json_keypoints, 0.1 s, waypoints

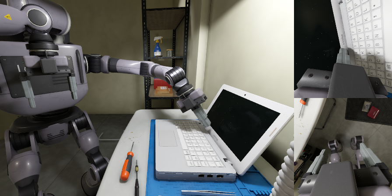R 359 -4 195, 0 0 -100, 0 -100 0, 94. L 638 406 70, 59 16 -79, -75 -24 -61, 0. Camera 828 -48 298, -72 63 -28, 66 75 -3
{"right": {"points": [359.1, -3.8, 314.5, 359.1, 53.2, 194.5, 359.0, -60.8, 194.5]}, "left": {"points": [567.2, 386.8, 165.3, 630.6, 403.9, 64.3, 645.7, 408.6, 76.6]}}

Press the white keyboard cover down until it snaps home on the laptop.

{"right": {"points": [359.2, -3.9, 314.5, 359.2, 53.1, 194.5, 359.1, -60.9, 194.4]}, "left": {"points": [608.5, 332.5, 156.3, 684.1, 344.0, 63.3, 698.5, 346.9, 77.6]}}
